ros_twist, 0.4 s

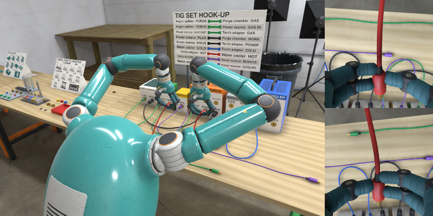R 410 -188 265, 13 1 -99, 4 100 1, 8, tips 0 -15 130, 12 8 130, -12 12 131. L 413 -11 264, 12 1 -99, -1 100 1, 8, tips 0 15 129, 12 -10 130, -12 -12 131. Base. Camera -435 -560 762, 74 51 -44, 54 -84 -7

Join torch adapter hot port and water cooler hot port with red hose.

right_twist: {linear: {x: 0.001, y: -0.001, z: 0.003}, angular: {x: -0.01, y: 0.00, z: 0.04}}
right_gripper: {position: 0.000}
right_thumb: {thumb_x: 0.000, thumb_y: 0.000, thumb_z: 0.000}
right_index: {index_x: 0.000, index_y: 0.000, index_z: 0.000}
right_middle: {middle_x: 0.000, middle_y: 0.000, middle_z: 0.000}
left_twist: {linear: {x: 0.001, y: -0.007, z: 0.002}, angular: {x: 0.00, y: 0.01, z: -0.02}}
left_gripper: {position: 0.000}
left_thumb: {thumb_x: 0.000, thumb_y: 0.000, thumb_z: 0.000}
left_index: {index_x: 0.000, index_y: 0.000, index_z: 0.000}
left_middle: {middle_x: 0.000, middle_y: 0.000, middle_z: 0.000}
cmd_vel: {linear: {x: 0.000, y: 0.000}, angular: {z: 0.000}}
